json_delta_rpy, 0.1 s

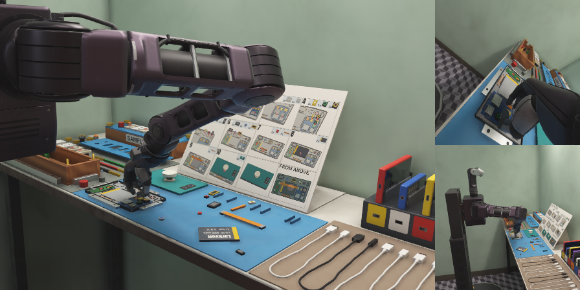R 378 60 19, 0 0 -100, 7 100 0, 4, tips 15 27 90, 15 52 91, 5 37 62, -8 34 55, -18 33 50. Base. Camera -247 -711 387, 74 63 -24, 65 -76 3

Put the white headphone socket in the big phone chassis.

{"arm": {"position": {"x": 2.7, "y": -2.5, "z": 1.0}, "rotation": {"roll": -0.5, "pitch": 0.1, "yaw": -1.5}, "grip": 0.13}}
